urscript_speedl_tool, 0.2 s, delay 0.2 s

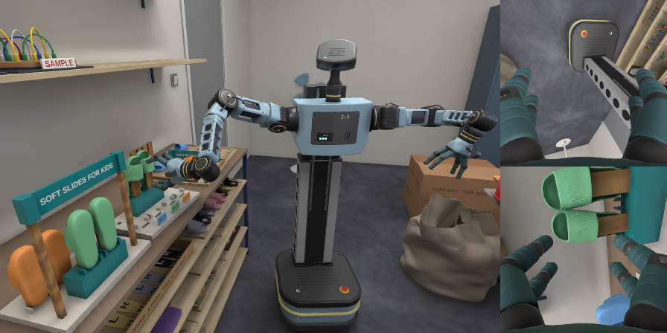R -341 395 963, -89 20 40, 14 98 -17, 67, tips 19 -42 131, 19 42 131, -19 42 131, -19 -42 131. L 768 456 1099, -37 92 13, -93 -36 -8, 112, tips 19 66 131, 19 -66 131, -19 -66 131, -19 66 131. Base. Camera 594, -1 37 93, 100 2 0

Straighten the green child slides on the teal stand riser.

speedl(in_tool([0.001, -0.001, 0.007, 0.00, 0.02, 0.01]), a=5) # right
rq_move(102) # right
set_thumb([0.000, 0.000, 0.000]) # right
set_index([0.000, 0.000, 0.000]) # right
set_middle([0.000, 0.000, 0.000]) # right
set_ring([0.000, 0.000, 0.000]) # right
speedl(in_tool([0.000, 0.000, 0.000, 0.00, 0.00, 0.00]), a=5) # left
rq_move(0) # left
set_thumb([0.000, 0.000, 0.000]) # left
set_index([0.000, 0.000, 0.000]) # left
set_middle([0.000, 0.000, 0.000]) # left
set_ring([0.000, 0.000, 0.000]) # left
set_base([0.000, 0.000, 0.00])
